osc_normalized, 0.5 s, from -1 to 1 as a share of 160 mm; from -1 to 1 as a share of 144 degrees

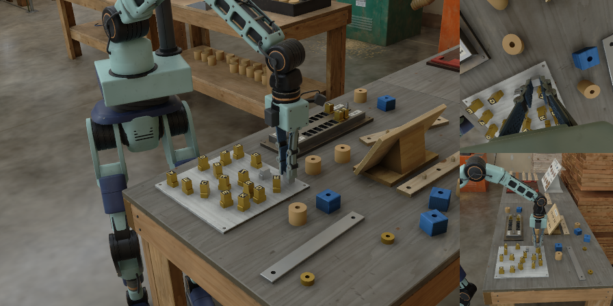R 583 268 45, 0 0 -100, 98 19 0, 19. Base. Camera 1637 -174 704, -85 24 -47, 31 95 -7

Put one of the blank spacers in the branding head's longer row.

[-0.208, 0.232, 0.383, 0.002, -0.001, 0.013, 0.81, 0.000, 0.000, 0.000]
